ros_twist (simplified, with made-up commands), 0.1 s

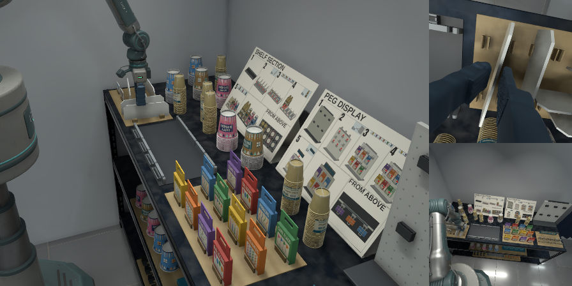R 557 192 69, -1 -1 -100, 11 99 -1, 14. Base. Camera 255 -1256 746, 34 79 -51, 92 -38 2

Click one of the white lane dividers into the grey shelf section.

twist: {linear: {x: 0.050, y: -0.003, z: -0.070}, angular: {x: 0.00, y: 0.00, z: 0.00}}
gripper: {position: 0.014}
cmd_vel: {linear: {x: 0.000, y: 0.000}, angular: {z: 0.00}}
